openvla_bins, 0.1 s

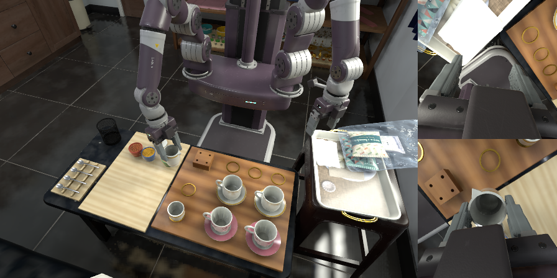R -133 45 873, 23 79 57, -66 56 -50, 56. L 385 -40 854, 1 69 73, -93 27 -24, 78. Base. Camera 822, -1 -69 -73

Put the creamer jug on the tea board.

137 142 126 128 128 128 119 128 128 128 128 128 128 212 128 128 128
